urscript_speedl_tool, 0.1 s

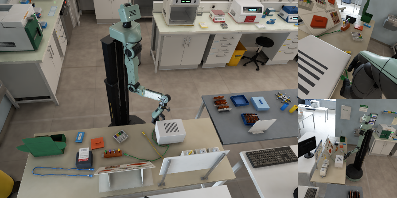R 191 1498 1016, 32 92 -24, -93 27 -24, 15, tips 22 33 129, 23 81 131, 8 52 89, -13 48 79. Base. Camera 1571, 5 75 66, 100 -6 0

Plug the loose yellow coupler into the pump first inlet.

speedl(in_tool([0.001, 0.059, -0.119, 0.26, -0.40, -0.56]), a=5)
rq_move(223)
set_thumb([0.000, 0.000, 0.000])
set_index([0.000, 0.000, 0.000])
set_middle([0.000, 0.000, 0.000])
set_ring([0.000, 0.000, 0.000])
set_base([0.000, 0.000, 0.00])
